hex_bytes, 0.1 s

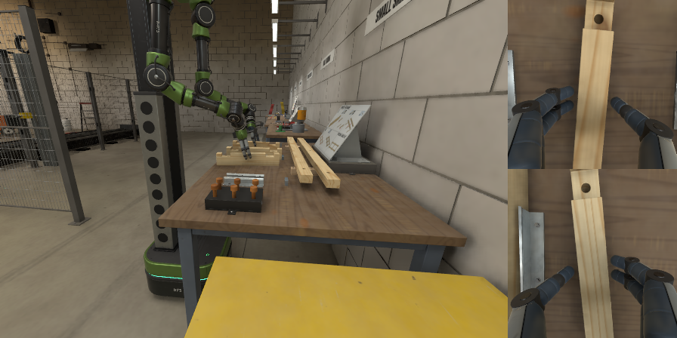R -29 250 1097, 28 96 1, 2 0 -100, 52, tips 0 -35 145, 12 34 146, -12 34 146. L 18 251 1465, 27 96 -5, -19 0 -98, 52, tips 0 35 146, 12 -34 147, -12 -34 147. Base. Camera 306, 0 29 96, 100 -1 0

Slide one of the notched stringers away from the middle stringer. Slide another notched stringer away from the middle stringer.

800800800800800800A7E8008178008007E78008007E7800800800800800800800A7D8007E980080081D80380081D803800800800
